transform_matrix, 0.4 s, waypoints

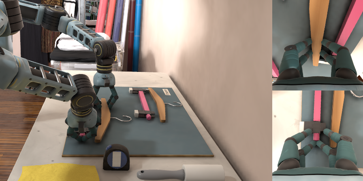R 273 -314 35, 24 53 -82, 91 -41 0, 29, tips 19 -22 131, 19 23 131, -19 3 130, -19 -10 131. L 444 -90 27, 0 0 -100, -95 31 0, 20, tips 17 16 130, 19 -20 131, -19 -20 131, -19 13 130. Base. Camera -71 -1202 491, 48 82 -31, 87 -49 5
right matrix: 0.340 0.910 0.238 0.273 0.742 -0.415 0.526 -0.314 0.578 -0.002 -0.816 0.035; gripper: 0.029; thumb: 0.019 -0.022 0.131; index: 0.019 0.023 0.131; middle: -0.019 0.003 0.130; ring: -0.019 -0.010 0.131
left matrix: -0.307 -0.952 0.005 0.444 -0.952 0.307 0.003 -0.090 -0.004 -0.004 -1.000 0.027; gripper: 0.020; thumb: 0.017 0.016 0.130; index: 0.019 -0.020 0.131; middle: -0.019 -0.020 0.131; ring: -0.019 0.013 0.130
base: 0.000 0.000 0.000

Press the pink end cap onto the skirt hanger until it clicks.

right matrix: 0.341 0.910 0.234 0.274 0.743 -0.413 0.527 -0.312 0.576 -0.006 -0.817 0.035; thumb: 0.019 -0.022 0.132; index: 0.019 0.022 0.130; middle: -0.019 -0.004 0.127; ring: -0.019 -0.001 0.129
left matrix: -0.313 -0.950 -0.005 0.444 -0.950 0.313 -0.013 -0.090 0.014 0.001 -1.000 0.029; gripper: 0.007; thumb: 0.019 -0.011 0.116; index: 0.019 0.022 0.105; middle: -0.019 0.022 0.104; ring: -0.019 -0.023 0.105
base: 0.000 0.000 0.001
